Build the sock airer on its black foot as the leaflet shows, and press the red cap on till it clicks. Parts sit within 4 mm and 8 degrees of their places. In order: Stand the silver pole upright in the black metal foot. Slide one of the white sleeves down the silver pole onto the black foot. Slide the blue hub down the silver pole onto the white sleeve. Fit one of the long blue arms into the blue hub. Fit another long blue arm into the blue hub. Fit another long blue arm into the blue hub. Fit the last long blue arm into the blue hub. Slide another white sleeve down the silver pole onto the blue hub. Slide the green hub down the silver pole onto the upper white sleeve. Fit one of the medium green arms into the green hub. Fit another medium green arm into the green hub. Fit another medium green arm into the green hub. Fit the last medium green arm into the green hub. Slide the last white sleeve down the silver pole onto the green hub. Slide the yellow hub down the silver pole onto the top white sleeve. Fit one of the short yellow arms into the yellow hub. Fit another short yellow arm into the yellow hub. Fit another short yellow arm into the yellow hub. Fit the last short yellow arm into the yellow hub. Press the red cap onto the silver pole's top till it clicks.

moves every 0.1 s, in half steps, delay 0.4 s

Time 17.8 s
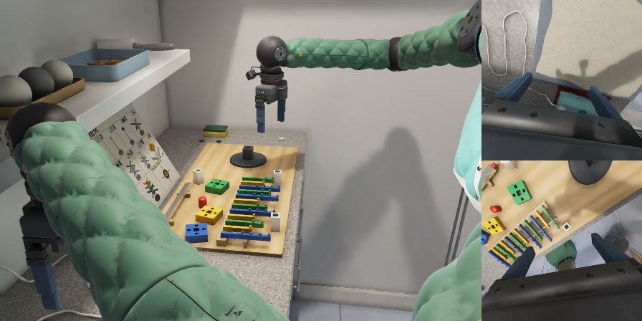C524 R520608563500600500554500584110e632567621 L439602378500600500487500401110e523562284

hold
R504496496
R504494496
hold
R504496499
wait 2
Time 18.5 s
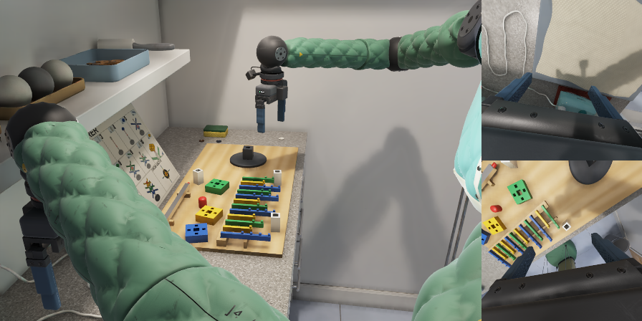C524 R520608562500600500553500585110e632567621 L439602378500600500487500401110e523562284

R497496494500500500460
R488498489500502500460
R474502481499510496460
R460504472497516494500
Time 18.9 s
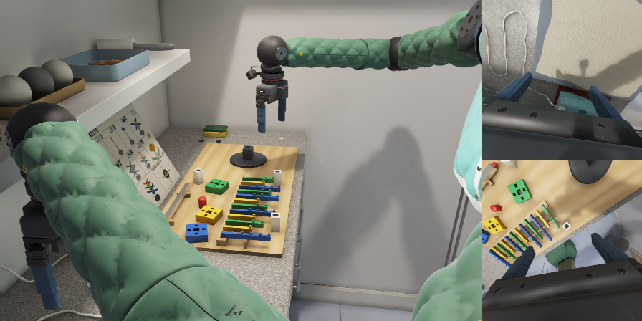C524 R521608562500600500553500585110e632566621 L439602378500600500487500401110e523562284

R443510461494524492500
R430514455493530490460e396560461
R416520443488538489464e385556452
R404520435484546488500e382550447
